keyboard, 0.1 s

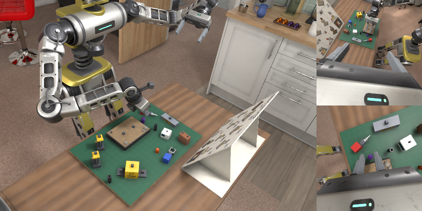R 14 784 883, 34 88 34, 71 0 -71, 27. L 196 524 1151, -46 59 -66, -82 0 57, 110. Base. Camera 1666, 6 64 76, 99 -10 0

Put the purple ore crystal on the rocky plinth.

-
